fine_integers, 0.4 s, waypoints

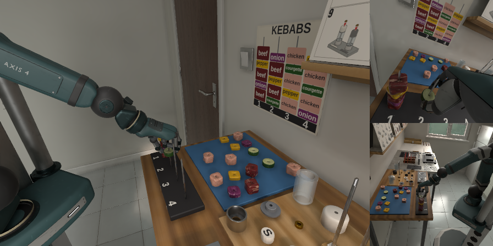R 359 329 83, -12 30 -95, 94 35 0, 17, tips 15 25 124, 15 71 126, 6 44 65. Base. Camera 654 -104 406, -42 81 -41, 90 43 -9
35898,32914,8312,-16286,-23459,-2681,1706,1487,2529,12445,1536,7087,12552,636,4382,6547,0,0,0

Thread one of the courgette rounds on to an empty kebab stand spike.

35891,32890,3401,-16347,-23403,-2774,267,1541,3142,12338,1545,6470,12452,634,4384,6537,0,0,6
